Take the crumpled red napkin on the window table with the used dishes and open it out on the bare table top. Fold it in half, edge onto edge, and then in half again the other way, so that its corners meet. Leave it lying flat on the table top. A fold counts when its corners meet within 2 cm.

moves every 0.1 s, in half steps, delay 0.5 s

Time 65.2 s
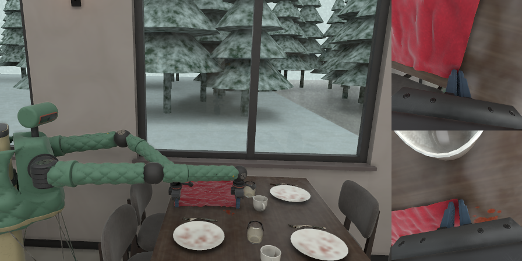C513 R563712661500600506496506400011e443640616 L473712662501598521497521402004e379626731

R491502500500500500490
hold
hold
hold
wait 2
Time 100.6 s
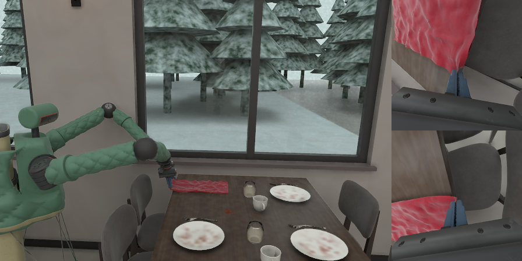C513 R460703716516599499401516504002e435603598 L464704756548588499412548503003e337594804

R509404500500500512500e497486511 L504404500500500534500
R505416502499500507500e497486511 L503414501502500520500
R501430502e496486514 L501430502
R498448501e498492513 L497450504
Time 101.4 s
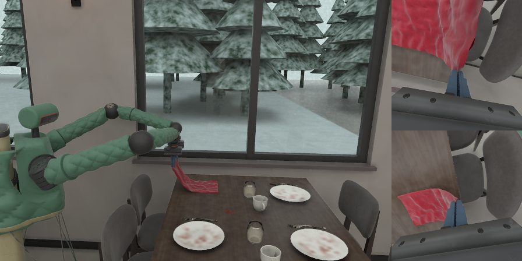C513 R464666715500600500400500504002e431592594 L467666756500600500400500504003e345588790

hold
hold
hold
R495494503 L495496503
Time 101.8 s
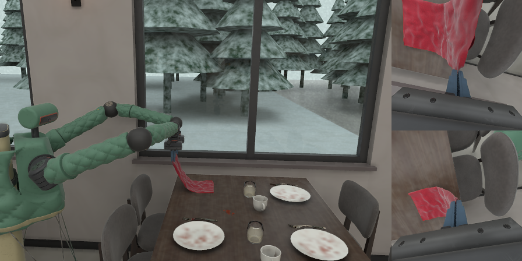C513 R465660715500600499400500504002e430591594 L467661756500600500400500504003e345587790

hold
hold
hold
R478492501 L479492503
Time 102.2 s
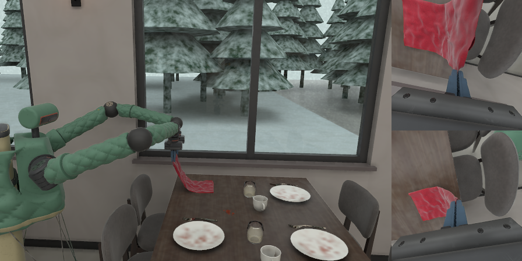C513 R465660715500600499400500504002e430591594 L467661756500600500400500504003e345587790

R462488502 L463486504
R469490506 L472490506
R493498504 L495502503
R532516501 L532518501
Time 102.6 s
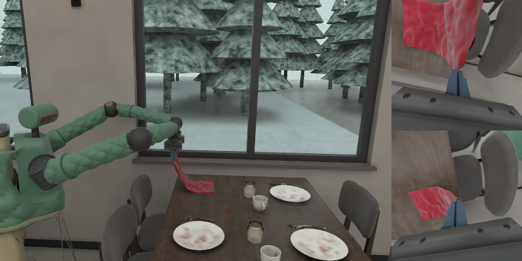C513 R464660716500600499400500504002e430590594 L467661756500600500400500504003e344587790

R563530498e516530525 L561528498e565556453
R574536498501500502500e516532530 L571538497499500498500e570562445
R572538499501500502500e518536533 L570536498500500496500e566566445
R568538499499500503500e520542537 L565538498501500490500e562572450
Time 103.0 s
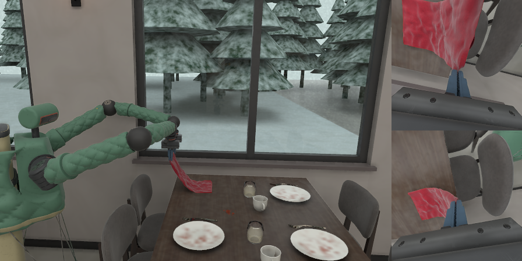C513 R459659716500600499400500504002e430590594 L462660757501600500400501504003e341586793

R565542498500500504500e521548539 L565540498500500488500e559576449
R567546497501500506500e522552540 L565548498499500487500e559580449
R566552496501500506500e521554543 L564550497499500487500e553580448
R560554497499500507500e520554548 L558552498501500486500
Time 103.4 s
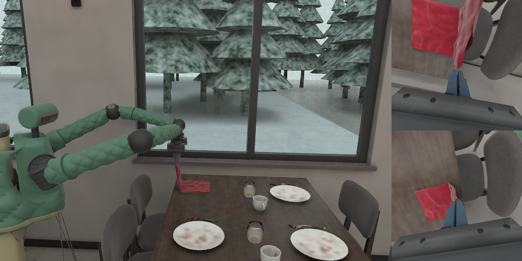C513 R473666716498600500400498504002e432595597 L476667756500600499400501504003e353595784

R554552498499500507500 L552552499501500486500
R552552499501500506500 L551552497501500486500
R549550498500500504500 L547552499499500487500
R539542497500500504500 L537542496500500488500
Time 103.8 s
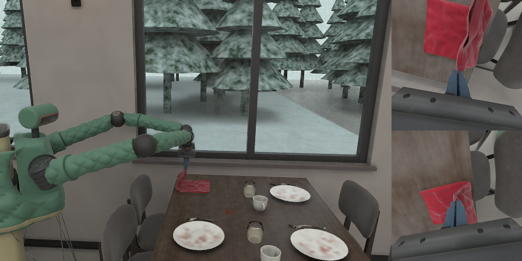C513 R488676715494600500400494504002e436603603 L491677756508600499400508504003e361607776

R529530498500500504500e509540545 L525530500500500491500
R513512499 L511510499
L500500500
hold
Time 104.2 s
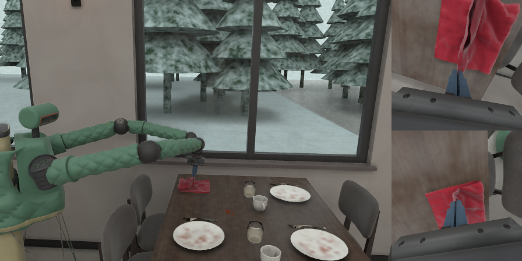C513 R501689714488599500401488504002e439613609 L503689755517599499402517504003e368619769

hold
hold
hold
R500498500
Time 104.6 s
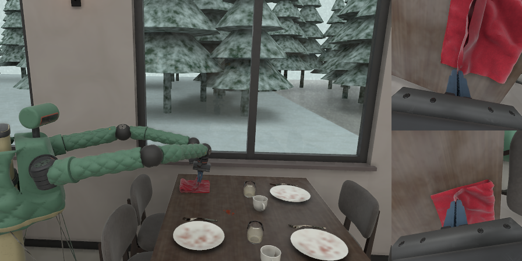C513 R506695714485599500401485503002e440616612 L509695754522598499402522504003e369623767

hold
hold
R497496499
hold
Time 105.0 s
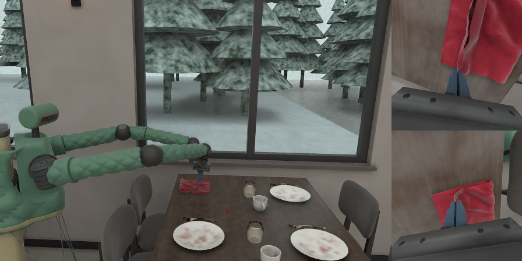C513 R506695714486599500401486503002e440616612 L509695755522598499403522504003e370623767

hold
R513508499 L511508499501500493500
R531520499499500503500 L527520499500500484500
R542530497500500504500 L536530499499500482500
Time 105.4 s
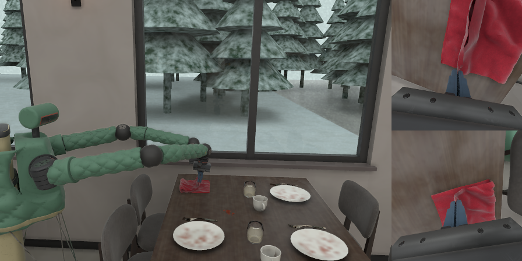C513 R507695714486599500401486503002e440616612 L508695755522598499403522504003e370623767

R545534498 L537530500499500482500
R539528497501500502500 L532526496499498482500e521558454
R530524497 L526520497499498482500
R524520498 L520516498500500484500
R520518498 L512516500500500488500
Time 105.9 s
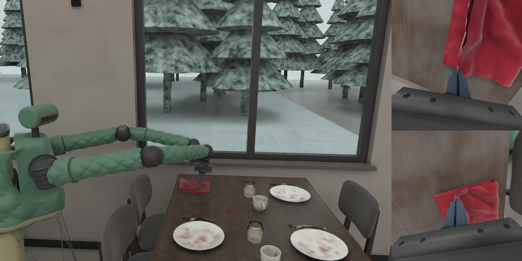C513 R511698714484599500401484503002e441621617 L513698755529596499404529504003e371628765

R512510500 L504508500501500493500
hold
hold
L496494500
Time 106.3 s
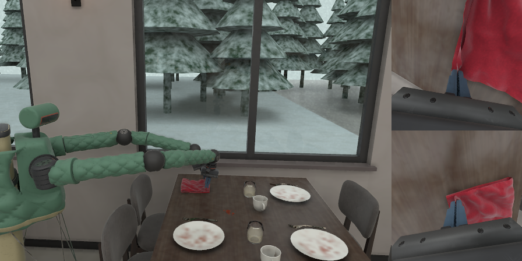C513 R520705713482598501402482503002e441627623 L521705754540592498408540503003e372633763

hold
hold
R497500499498502501520e498522538 L495498498500500500520
R497502499e496518539 L495498498
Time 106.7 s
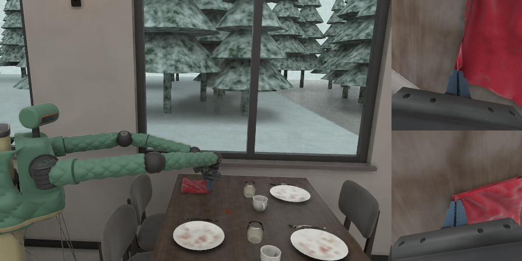C513 R523708713483598501402483503002e441629624 L522707754544590498410544503003e372634763

R498500501500500500500e497520536
R500496500e499528532 L496494500
R499494498 L497492499
R499492498 L496490497
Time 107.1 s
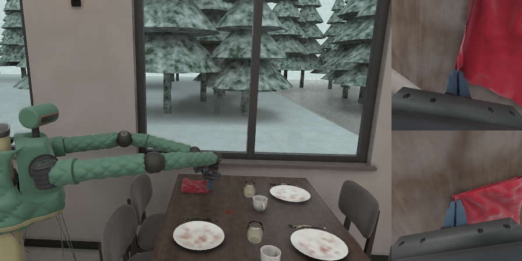C513 R523708713483598501402483503002e441629625 L523707754544590498410544503003e372635763

R498480501 L496478497
R498464501 L496464500
R497448499 L493448499
R495438498e496492530 L493440499
